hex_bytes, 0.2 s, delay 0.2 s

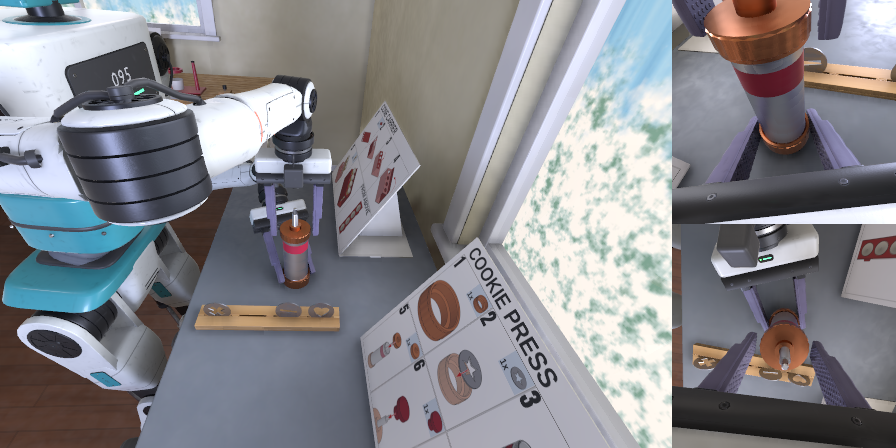R -58 416 513, 0 100 0, 100 0 9, 72. L -57 548 512, 35 58 -74, -90 0 -43, 61. Base. Camera 1368, 4 61 79, 100 -6 0

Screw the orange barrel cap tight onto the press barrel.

7FE80C8078017FF4D56F88008008008008008009A0800800800
